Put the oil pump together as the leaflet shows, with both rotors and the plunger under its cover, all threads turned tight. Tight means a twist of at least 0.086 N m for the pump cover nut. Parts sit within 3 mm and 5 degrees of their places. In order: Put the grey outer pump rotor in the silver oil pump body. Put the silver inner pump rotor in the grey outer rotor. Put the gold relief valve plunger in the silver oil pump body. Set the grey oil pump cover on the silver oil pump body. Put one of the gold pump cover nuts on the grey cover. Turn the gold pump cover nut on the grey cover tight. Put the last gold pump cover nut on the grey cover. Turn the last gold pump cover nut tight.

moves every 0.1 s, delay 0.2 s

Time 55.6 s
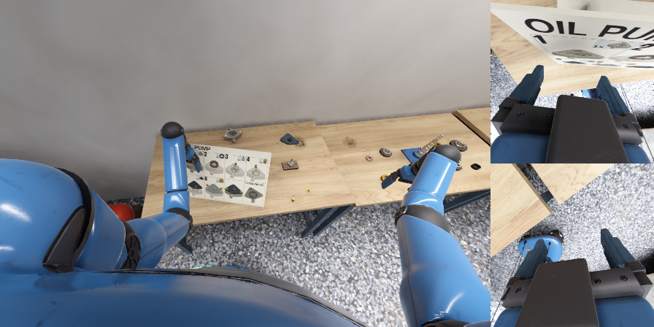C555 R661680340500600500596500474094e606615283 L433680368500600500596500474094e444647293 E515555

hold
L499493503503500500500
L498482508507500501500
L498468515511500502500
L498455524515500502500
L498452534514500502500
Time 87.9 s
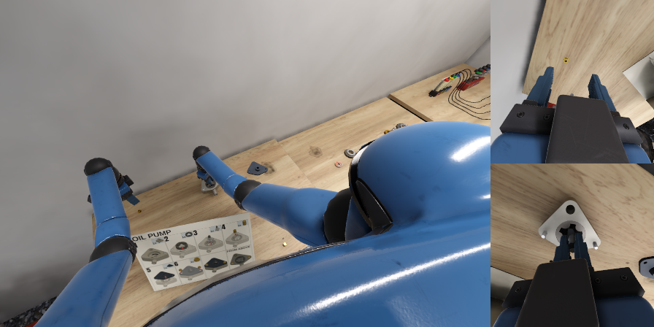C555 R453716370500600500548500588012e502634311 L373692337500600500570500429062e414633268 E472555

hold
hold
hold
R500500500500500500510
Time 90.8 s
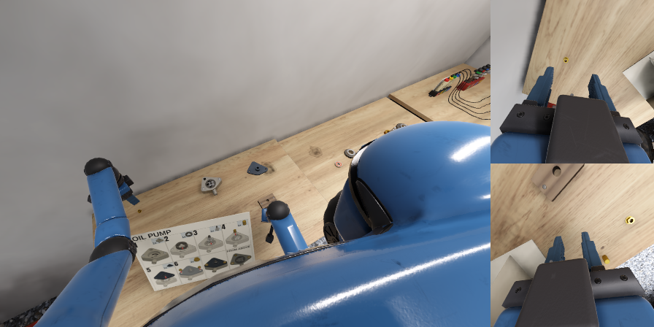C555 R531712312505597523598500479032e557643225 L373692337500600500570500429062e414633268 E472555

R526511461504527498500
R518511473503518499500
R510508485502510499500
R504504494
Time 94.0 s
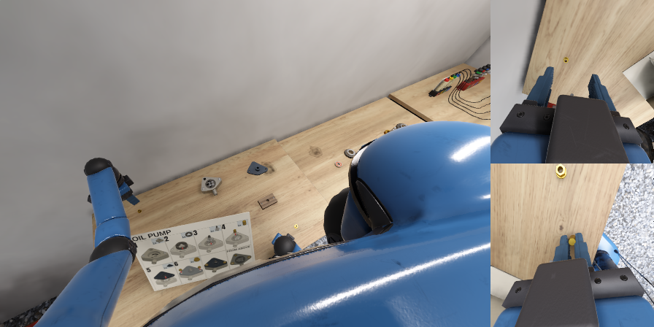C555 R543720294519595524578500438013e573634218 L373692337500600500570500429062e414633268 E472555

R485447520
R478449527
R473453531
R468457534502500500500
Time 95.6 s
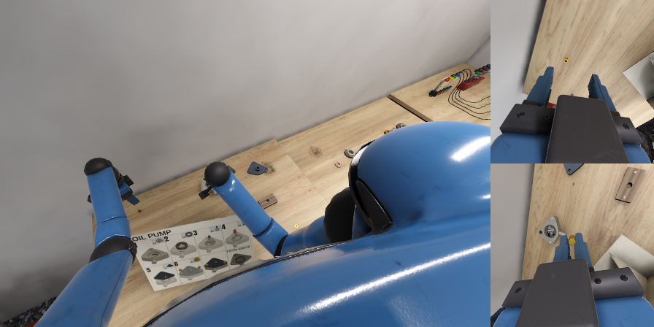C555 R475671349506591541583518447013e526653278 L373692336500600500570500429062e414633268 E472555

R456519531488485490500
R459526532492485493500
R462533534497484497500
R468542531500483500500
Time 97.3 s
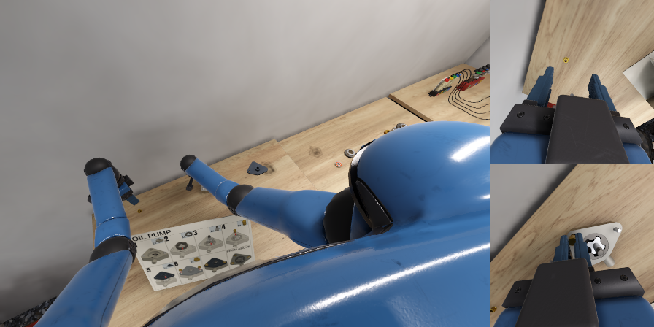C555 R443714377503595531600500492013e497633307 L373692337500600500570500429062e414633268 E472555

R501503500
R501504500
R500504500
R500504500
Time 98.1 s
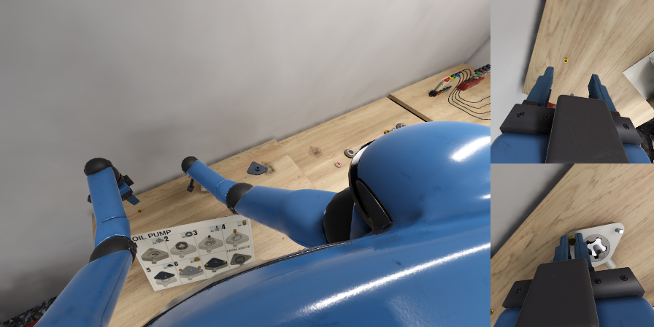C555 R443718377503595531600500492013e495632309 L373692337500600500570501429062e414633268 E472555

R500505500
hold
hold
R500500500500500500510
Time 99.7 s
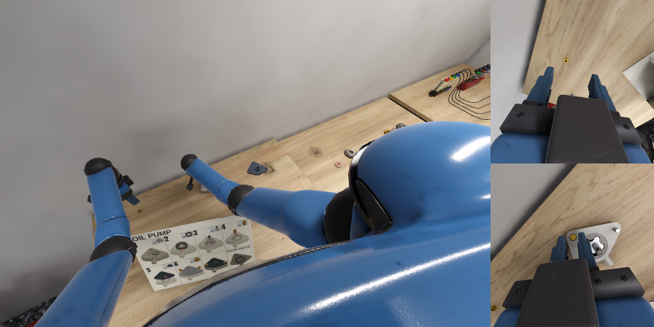C555 R443711377502595530600500492022e498635306 L373692337500600500570500429062e414633268 E472555

R538491510495502501500
R552498514493503501507
R559504516493503500500
R560507517493502500503
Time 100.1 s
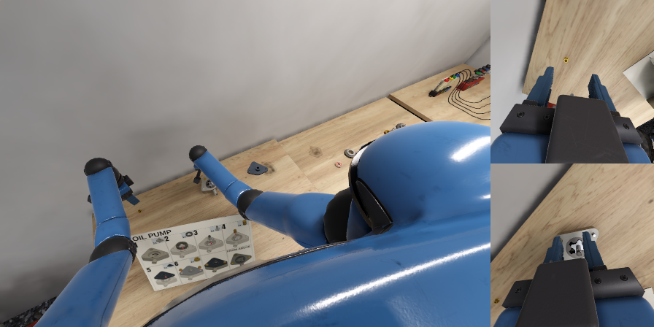C555 R459706381502597523599500489043e508640306 L373692337500600500570500429062e414633268 E472555

R560509516494502501500
R559509515494503501500
R559509515494503500500
R559510516494502500500
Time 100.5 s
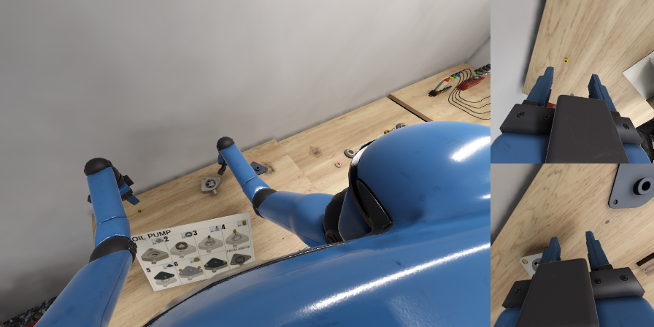C555 R489710389501599512599500485046e519642309 L373692337500600500570500429062e414633268 E472555

R557511515493502501500
R552512514493503501500
R538513510495502500500
R523513506497501500500
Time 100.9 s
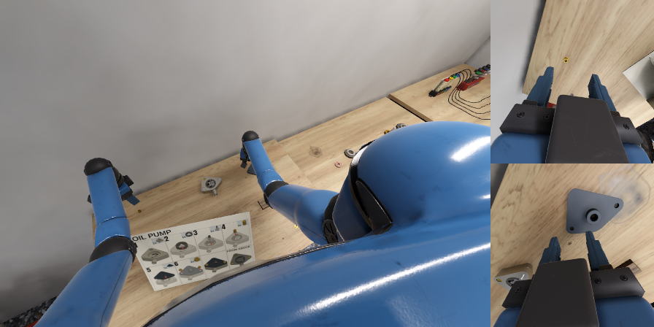C555 R512716395500600502598500482046e528639317 L373692336500600500570500429062e414633268 E472555

R511508502
R503502500
hold
hold
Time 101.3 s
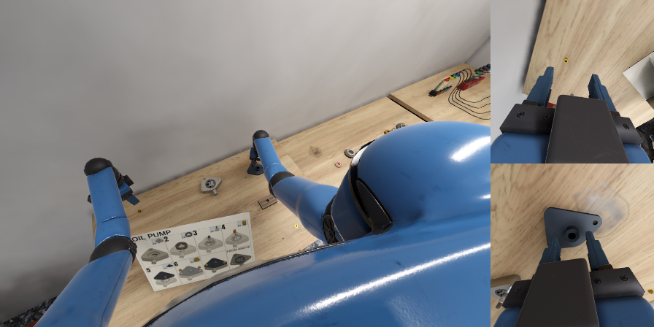C555 R517719396500600500598500481046e530636321 L373692336500600500570500429062e414633267 E472555

R500503501
R500508501500500500495
R500512501
R499513500500500500493
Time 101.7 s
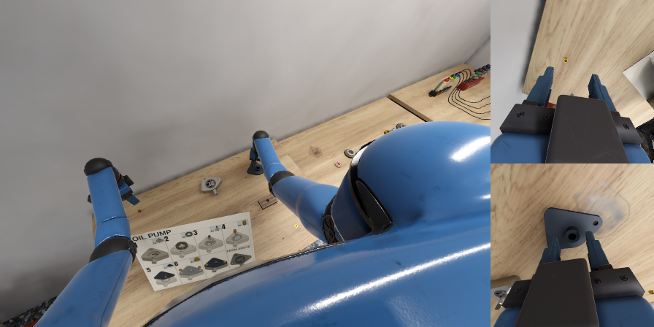C555 R517720397500600500598500481046e530636322 L373692337500600500570500429062e414633268 E472555

R499511500
R500508500
R501504499
hold
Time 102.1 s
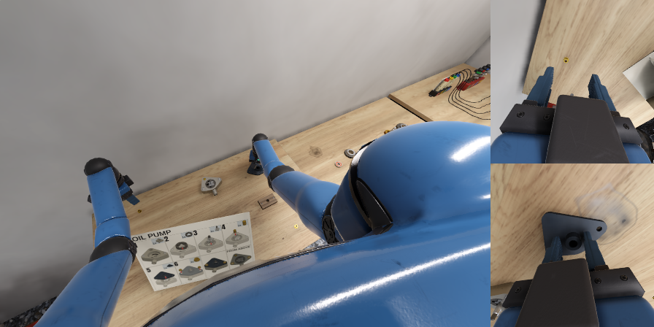C555 R517726397500600500598500481039e529633326 L373692337500600500570500429062e414633268 E472555

R500500500500500500475
hold
hold
hold
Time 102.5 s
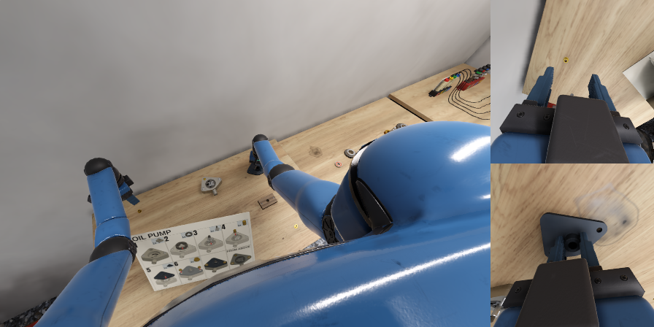C555 R517726397500600500598500481027e529632326 L373692337500600500570500429062e414633268 E472555

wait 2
R500497500
R498494499
R491487496500498500500
R481482492500495500500
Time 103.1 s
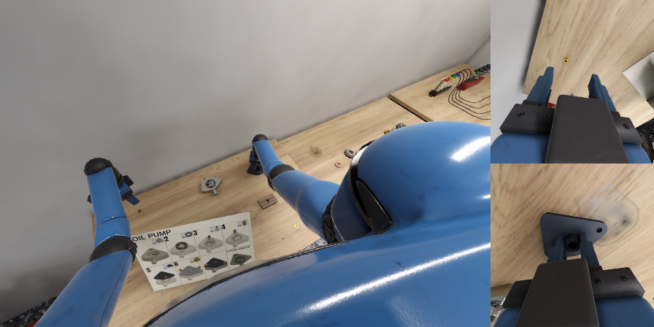C555 R516725396500600500598500481028e529633325 L373692336500600500570500429062e414633267 E472555

R467479486500492500500
R455478481500490500500
R449479478501489500500
R448480478500489500500
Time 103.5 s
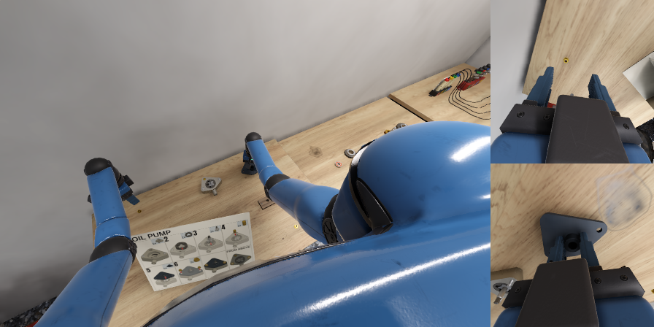C555 R502717391500600500600500492028e525638317 L373692336500600500570500429062e414633268 E472555

R448481478500490500500
R448481479500490501500
R449482478499490501500
R449483479500490500500
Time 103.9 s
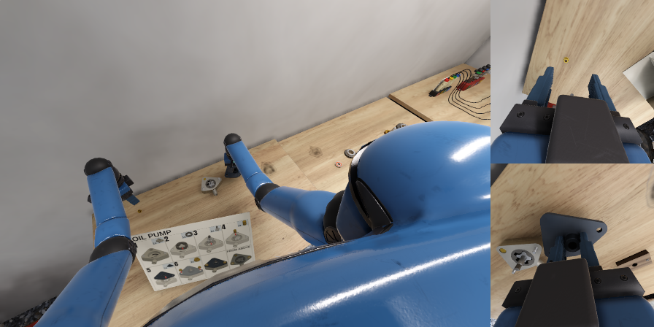C555 R477708380500600500599500511028e517640311 L373692336500600500570500429062e414633267 E472555

R450488479500489500500
R455495480500489501500
R468502487500492501500
R481507492500495500500
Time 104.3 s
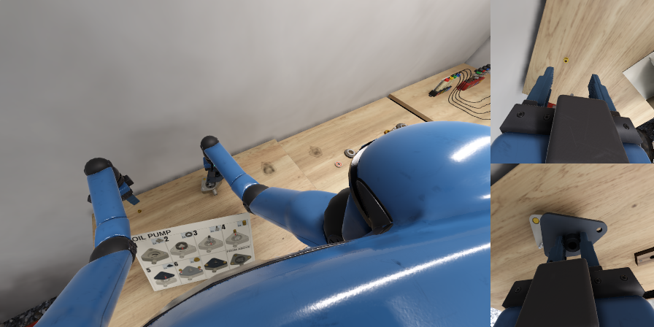C555 R456705371500600500597500526028e507637309 L373692337500600500570500429062e414633268 E472555

R492505497
R499501499
hold
hold
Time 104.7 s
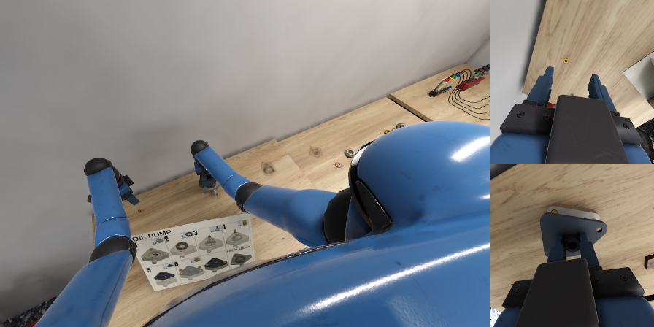C555 R453707370501600500596499529028e504635310 L373692336500600500570500429062e414633267 E472555

hold
hold
hold
R500500499500500501500
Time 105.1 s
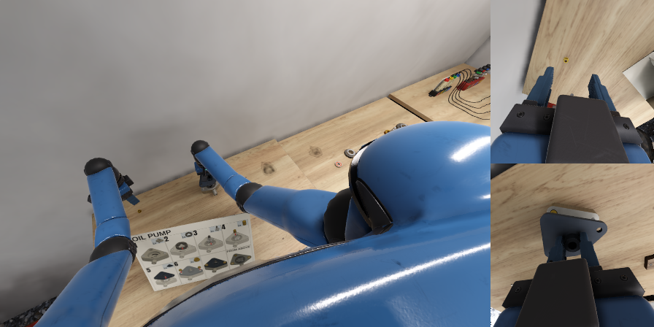C555 R453707370501600500596499529028e504635310 L373692336500600500570500429062e414633268 E472555

R500501499
R500502499
R500503499
R500503499
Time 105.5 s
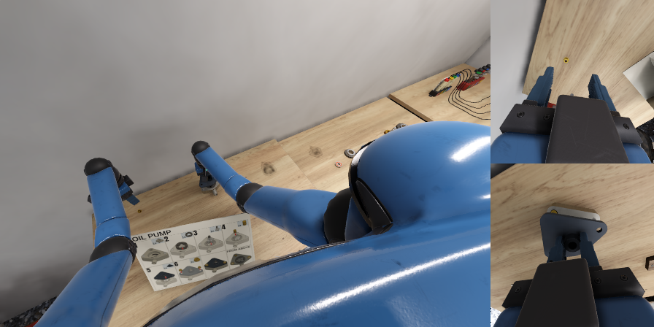C555 R453708370500600500596500529028e504635310 L373692336500600500570500429062e414633267 E472555

R500503500
R500503500
R500503500
R500503500
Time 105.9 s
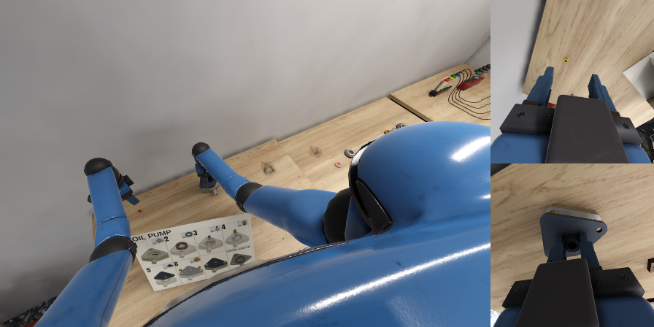C555 R453711370500600500596500529028e503635310 L373692336500600500570500429062e414633268 E472555

R500503499
R500503499
R500503500
R500503500
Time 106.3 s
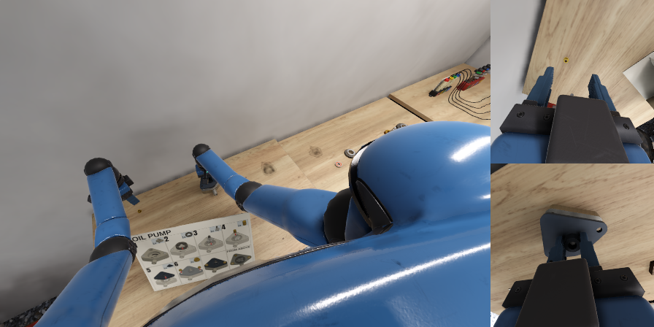C555 R453713370500600500596500529028e503635310 L373692336500600500570500429062e414633267 E472555

R500503500
R500504499
R500503499
R501503499
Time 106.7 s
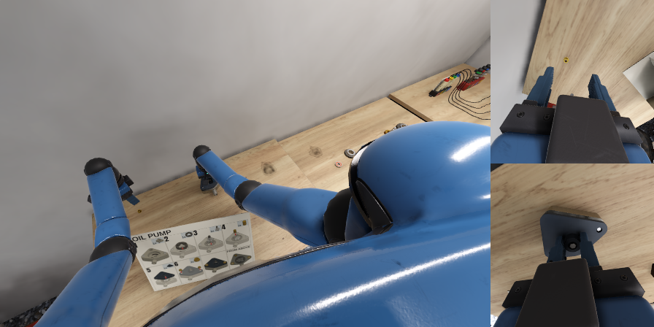C555 R453715370500600500596500529028e502634311 L373692336500600500570500429062e414633267 E472555

R500503500
R500504500
hold
R500500500
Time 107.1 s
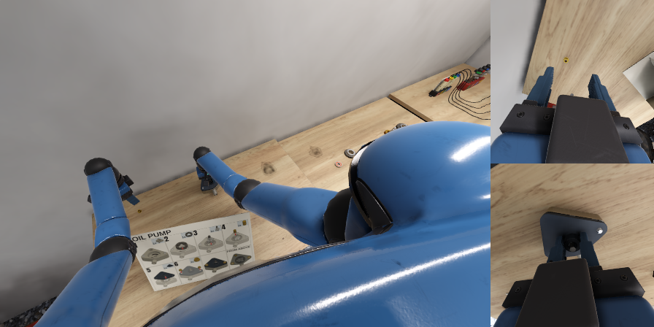C555 R453718370500600500596500529028e502633312 L373692336500600500570500429062e414633268 E472555

hold
hold
R500500499500500500510
hold
hold
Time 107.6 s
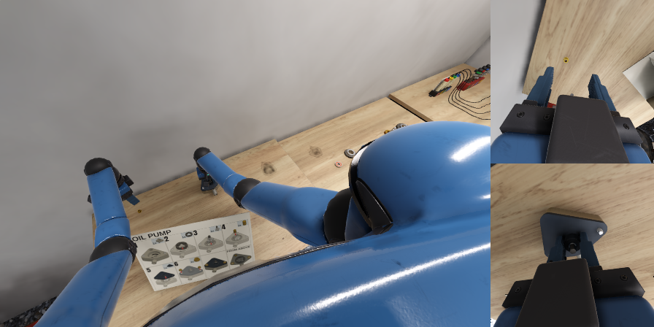C555 R452718370500600500596500529028e501633312 L373692337500600500570500429062e414633268 E472555

hold
hold
hold
hold
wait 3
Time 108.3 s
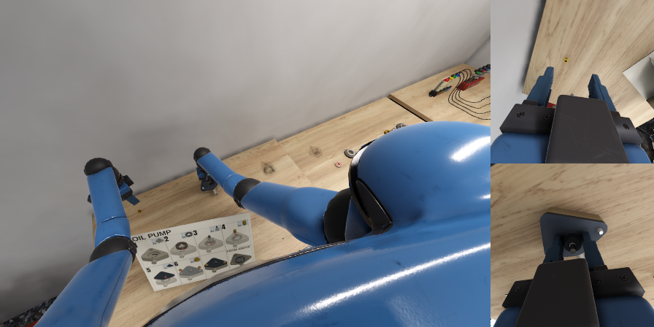C555 R453718370500600500596500529038e501633312 L373692337500600500570500429062e414633268 E472555

R501498500
R501494500
R500489500
R500483500
R501479501
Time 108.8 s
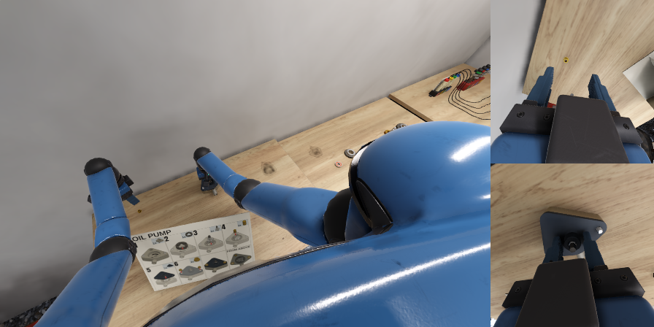C555 R453716370500600500596500529038e502634311 L373692336500600500570500429062e414633268 E472555

R502473505500501500500
R504467510500502500500
R506465514500503500500
R506468516500503500500
